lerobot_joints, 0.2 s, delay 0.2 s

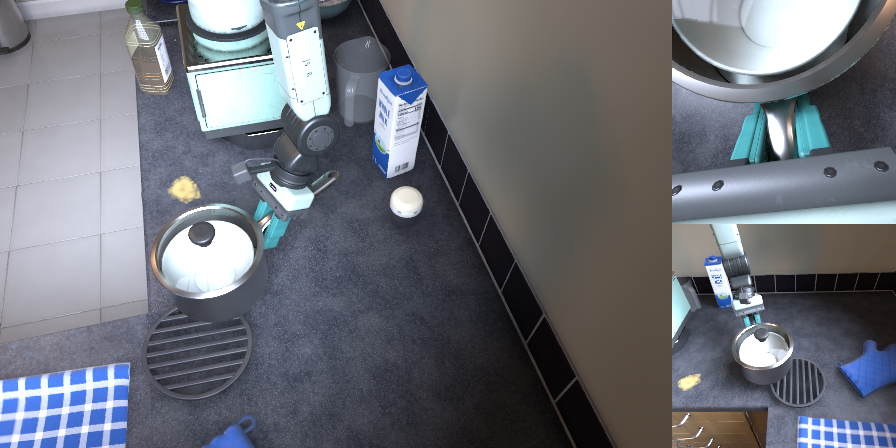R joints -7 46 6 129 -91 31 -12, 388 -47 91, 18 -42 -89, -92 -39 0, 25. Camera 975 -74 884, -58 15 -80, 24 97 1
{"j1.pos": -7.4, "j2.pos": 46.0, "j3.pos": 5.8, "j4.pos": 128.7, "j5.pos": -90.9, "j6.pos": 31.0, "j7.pos": -12.5, "grip.pos": 26}

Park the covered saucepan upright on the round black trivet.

{"j1.pos": -1.3, "j2.pos": 47.9, "j3.pos": 1.1, "j4.pos": 123.1, "j5.pos": -110.7, "j6.pos": 26.4, "j7.pos": -17.7, "grip.pos": 0}
